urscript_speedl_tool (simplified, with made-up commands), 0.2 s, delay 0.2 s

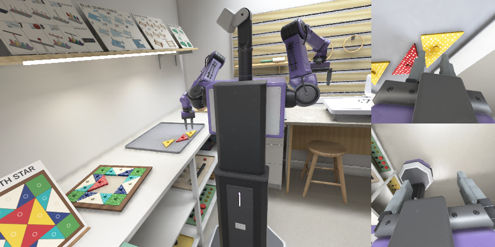R 749 242 1210, 0 100 0, 92 0 -40, 94. L -27 501 1401, 0 100 0, 99 0 11, 32. Base. Camera 564, -3 32 95, 99 11 0

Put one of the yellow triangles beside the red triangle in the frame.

right: speedl(in_tool([0.000, 0.000, 0.000, 0.00, 0.00, 0.00]), a=5)
right: rq_move(0)
left: speedl(in_tool([0.000, 0.000, 0.000, 0.00, 0.00, 0.00]), a=5)
left: rq_move(167)
set_base([0.000, 0.000, 0.00])
